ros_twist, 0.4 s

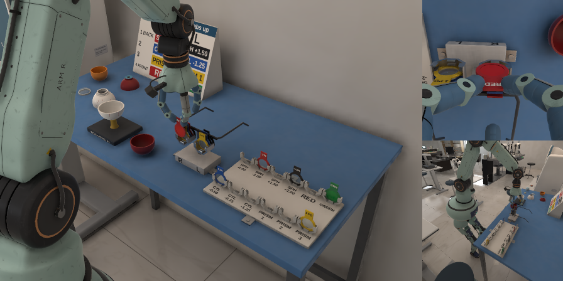R 449 43 133, 2 0 -100, 61 79 1, 43, tips 0 -17 147, 15 9 147, -47 27 147. Base. Camera -292 -488 688, 70 42 -57, 50 -86 -2

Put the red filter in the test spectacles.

twist: {linear: {x: 0.015, y: 0.004, z: -0.009}, angular: {x: 0.00, y: -0.02, z: 0.00}}
gripper: {position: 0.029}
thumb: {thumb_x: 0.000, thumb_y: 0.000, thumb_z: 0.000}
index: {index_x: 0.000, index_y: 0.000, index_z: 0.000}
middle: {middle_x: 0.000, middle_y: 0.000, middle_z: 0.000}
cmd_vel: {linear: {x: 0.000, y: 0.000}, angular: {z: 0.000}}
